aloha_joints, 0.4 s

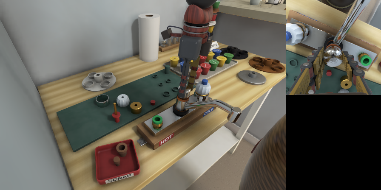R joints -11 1 40 110 0 28 166, 444 81 152, 0 0 -100, -41 91 0, 39. Torso joints 414. Camera 174 451 471, 63 -46 -62, -60 -80 -2
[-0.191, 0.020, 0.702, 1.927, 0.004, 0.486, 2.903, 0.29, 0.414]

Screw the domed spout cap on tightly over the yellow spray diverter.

[-0.194, 0.020, 0.702, 1.928, 0.002, 0.485, 2.907, 0.37, 0.414]
